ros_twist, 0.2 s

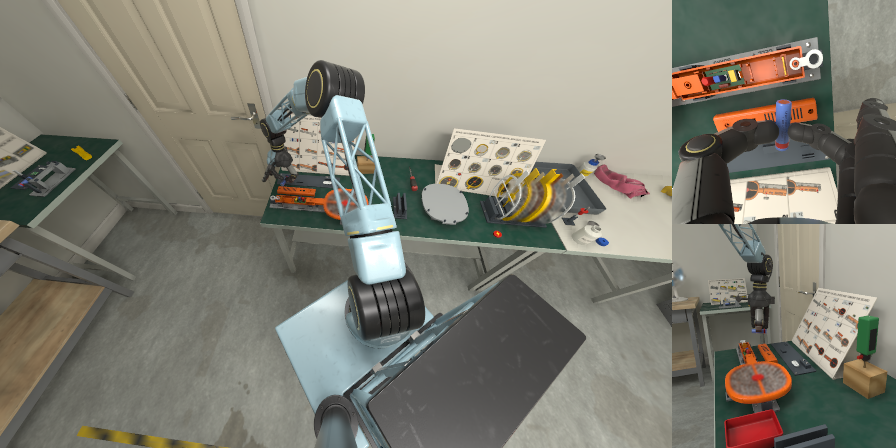R 835 -79 106, -7 6 -100, 80 60 -2, 9, tips 0 -18 158, 30 102 174, 0 14 160, -30 96 176. Camera 0 163 912, 47 -32 -82, -55 -83 0

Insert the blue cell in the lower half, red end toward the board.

twist: {linear: {x: -0.065, y: 0.029, z: 0.001}, angular: {x: -0.11, y: 0.03, z: -1.24}}
gripper: {position: 0.000}
thumb: {thumb_x: 0.000, thumb_y: 0.000, thumb_z: 0.000}
index: {index_x: 0.000, index_y: 0.000, index_z: 0.000}
middle: {middle_x: 0.000, middle_y: 0.000, middle_z: 0.000}
ring: {ring_x: 0.000, ring_y: 0.000, ring_z: 0.000}
